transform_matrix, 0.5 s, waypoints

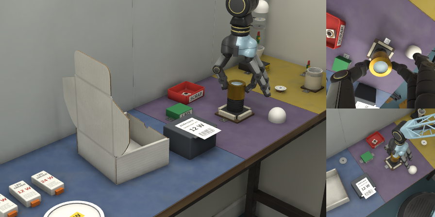R 529 -72 111, -1 1 -100, -100 -4 1, 52, tips 0 -39 176, 30 95 176, 0 37 178, -30 104 172. Camera 198 1558 820, 31 -85 -44, -94 -34 1
matrix: 0.038 -0.999 -0.011 0.529 -0.999 -0.038 0.005 -0.072 -0.006 0.011 -1.000 0.111; gripper: 0.052; thumb: 0.000 -0.039 0.176; index: 0.030 0.095 0.176; middle: 0.000 0.037 0.178; ring: -0.030 0.104 0.172

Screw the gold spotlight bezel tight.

matrix: 0.143 -0.990 -0.012 0.529 -0.990 -0.143 0.004 -0.072 -0.006 0.011 -1.000 0.113; gripper: 0.059; thumb: 0.000 -0.043 0.176; index: 0.030 0.099 0.173; middle: 0.000 0.041 0.178; ring: -0.030 0.105 0.172
